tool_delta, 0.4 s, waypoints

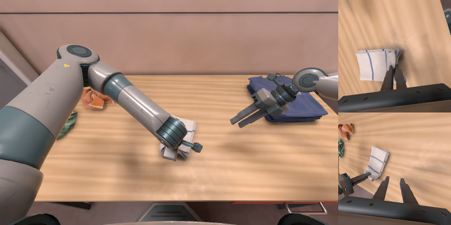R 293 481 343, -50 87 0, 87 50 -1, 39. L 24 582 276, 7 96 28, -24 29 -93, 8. Base. Head 0 50. Camera 1440, 0 77 64, 100 0 0

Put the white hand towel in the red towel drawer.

R500500500 L491386373482500495496 B500500500
